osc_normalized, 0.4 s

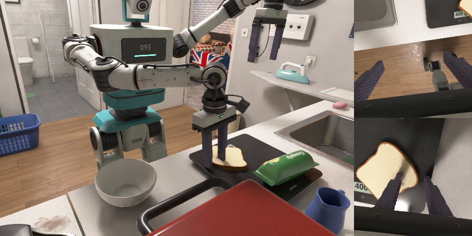R 609 -21 43, 7 11 -99, 2 -99 -11, 45. L 481 314 305, 0 0 -100, 0 -100 0, 128. Camera 996 -478 438, -72 56 -41, 59 80 6

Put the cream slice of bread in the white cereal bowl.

[0.006, -0.248, -0.024, 0.258, 0.108, 0.003, 0.29, 0.000, 0.000, 0.000, 0.000, 0.000, 0.000, -1.00]
